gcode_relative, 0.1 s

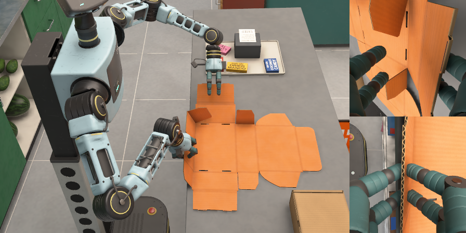R 346 -77 918, 26 37 -89, 96 0 28, 0, tips 18 -9 128, 19 4 127, -19 4 127, -19 -8 128. L 448 198 968, -1 -67 -75, 1 75 -67, 50, tips 18 34 131, 19 -33 131, -19 -33 131, -19 34 131. Base. Camera 405 -1112 2070, -7 73 -68, 100 4 -5

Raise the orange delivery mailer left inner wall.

T1 G91 G1 X0.0 Y0.0 Z0.0 A-0.3 B-0.1 C-0.1 S0.0
T2 G91 G1 X-0.2 Y-17.1 Z7.8 A0.0 B0.0 C0.0 S49.6
